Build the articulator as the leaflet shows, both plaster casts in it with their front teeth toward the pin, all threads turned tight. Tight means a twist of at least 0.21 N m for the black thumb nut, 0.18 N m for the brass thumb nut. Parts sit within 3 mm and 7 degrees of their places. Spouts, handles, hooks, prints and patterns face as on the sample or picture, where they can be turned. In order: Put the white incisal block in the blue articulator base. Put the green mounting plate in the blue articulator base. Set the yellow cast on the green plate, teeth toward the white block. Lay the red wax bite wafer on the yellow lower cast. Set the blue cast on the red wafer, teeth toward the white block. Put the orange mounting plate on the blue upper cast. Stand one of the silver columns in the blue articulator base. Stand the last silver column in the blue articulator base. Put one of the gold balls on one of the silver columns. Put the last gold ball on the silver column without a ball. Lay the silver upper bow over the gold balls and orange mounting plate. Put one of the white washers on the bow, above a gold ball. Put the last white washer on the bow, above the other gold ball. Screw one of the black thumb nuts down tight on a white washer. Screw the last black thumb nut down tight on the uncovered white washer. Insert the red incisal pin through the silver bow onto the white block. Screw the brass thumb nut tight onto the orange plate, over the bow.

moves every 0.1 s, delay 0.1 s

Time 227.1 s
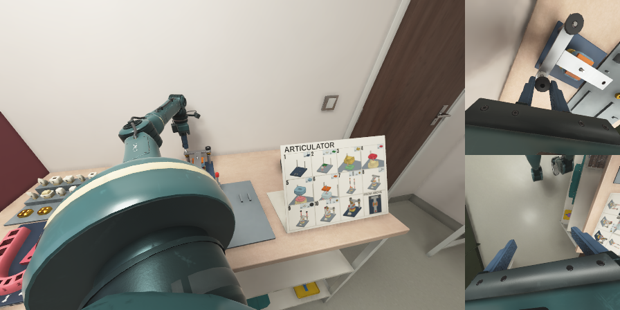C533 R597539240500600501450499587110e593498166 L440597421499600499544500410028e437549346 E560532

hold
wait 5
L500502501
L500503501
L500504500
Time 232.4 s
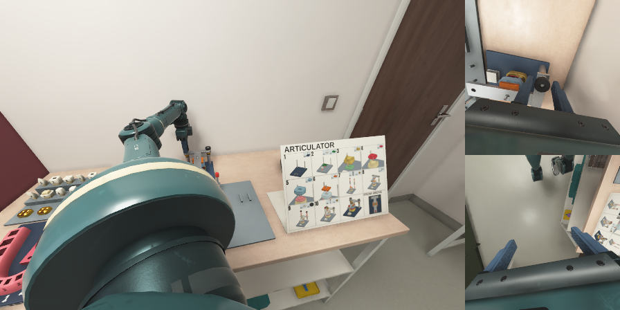C533 R597539240500600501450499587110e593498166 L440603421499600500474500597037e436550346 E560532

L500500500500445500500e499498500
L500500500500445500500
L500500500500446500500
L501499500500445500500
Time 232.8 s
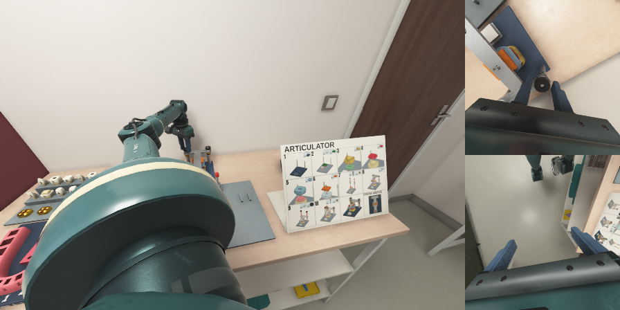C533 R597539240500600501450499587110e593498166 L440603421499600500413499550037e436549346 E560532

L500500500500446500500
L500500500500445500500
L500500500500446500500
L500500500500446500500
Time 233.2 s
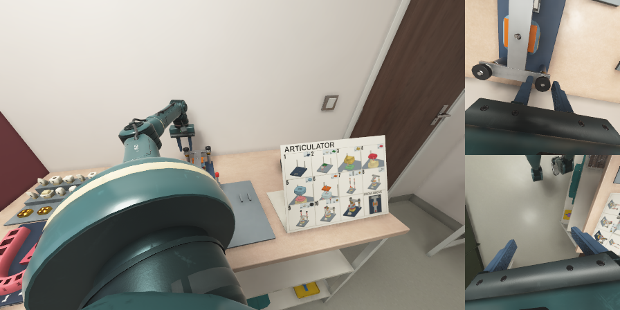C533 R597539240500600501450499587110e593498166 L440603421499600500404499474037e436550346 E560532

L500500500500446500500e499498499
L499500499500446500500
L500499500500446500500
L501499500500445499500
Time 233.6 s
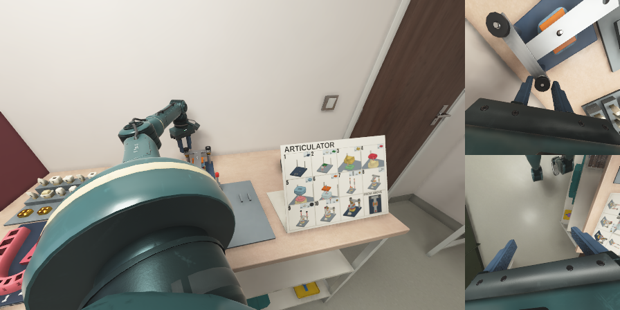C533 R597539240500600501450499587110e593498166 L440602421499600500450499414037e436550346 E560532

L500500500500445500500
L500500500500445500500
L500500500500449500500
L500500500500468500500
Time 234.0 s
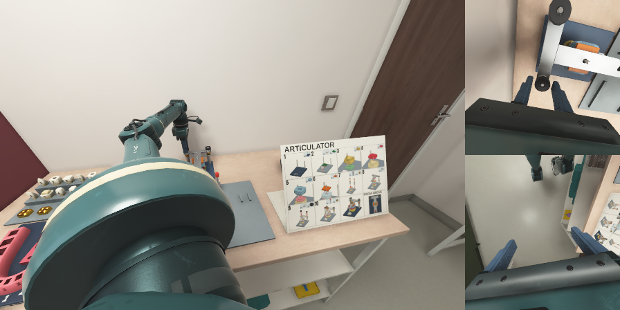C533 R597539240500600501450499587110e593498166 L440602421499600500526500403037e436550346 E560532

L500500500500488500500
hold
L500500500500500500500
L500500500500500500485
hold
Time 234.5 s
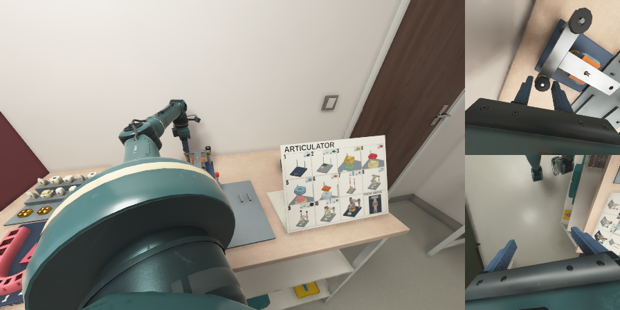C533 R597539240500600501450499587110e593498166 L440602421499600500544500410037e436550346 E560532

hold
hold
L500500500500504500500
L500500500500522500492
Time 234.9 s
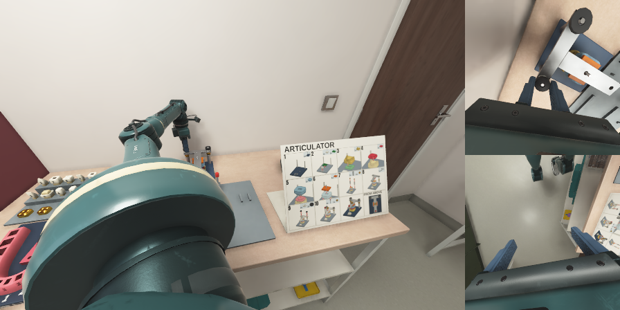C533 R597539240500600501450499587110e593498166 L440602421499600500544500410029e436550346 E560532

L500500500500541500500e499496500
L500500500500552500500
L500500500500554500500
L500500500500555500500
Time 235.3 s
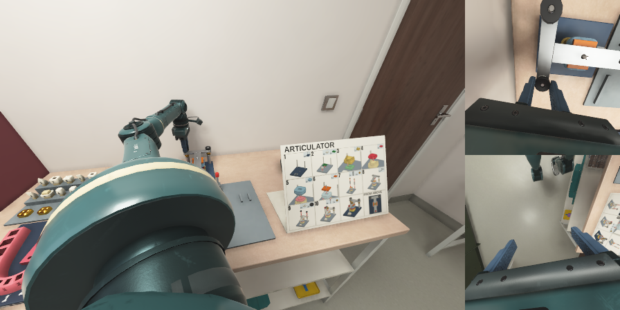C533 R597539240500600501450499587110e593498166 L440602421499600500506500400028e436549346 E560532

L500500500500554500500
L500500500500555500500
L500500500500555500500
L500500500500555500500
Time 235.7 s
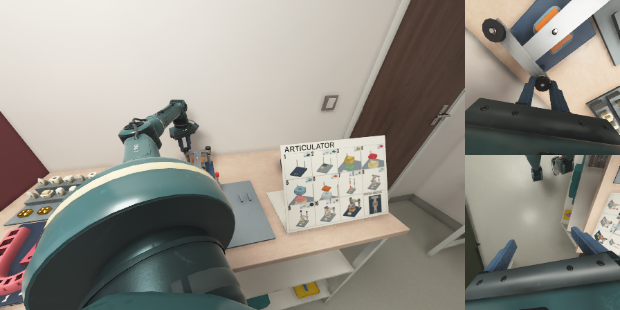C533 R597539240500600501450499587110e593498166 L440602421499600500434499425028e436550346 E560532

L500500500500554500500
L500500500500555500500
L500500500500555500500
L500500500500554500500e499497501
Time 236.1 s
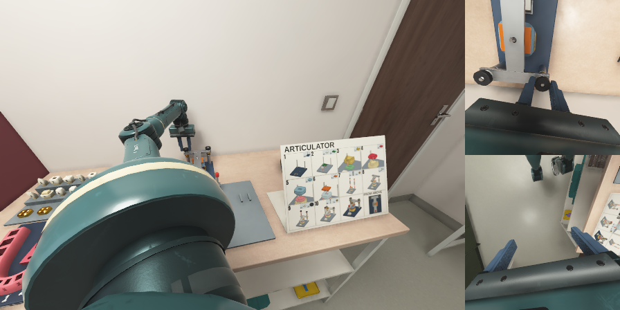C533 R597539240500600501450499587110e593498166 L440602421499600500400499504028e436550346 E560532

L500500500500554500500
L500500500500555500500
L500500500500555499500
L500500500500554500500
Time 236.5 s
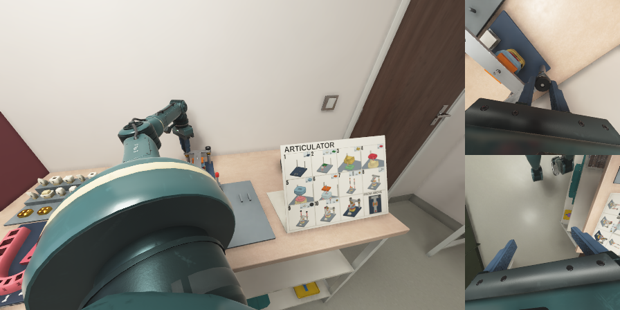C533 R597539240500600501450499587110e593498166 L440603421499600500432499573028e436550346 E560532

L500500500500555500500
L500500500500555500500
L500500500500551500500
L500500500500533500500
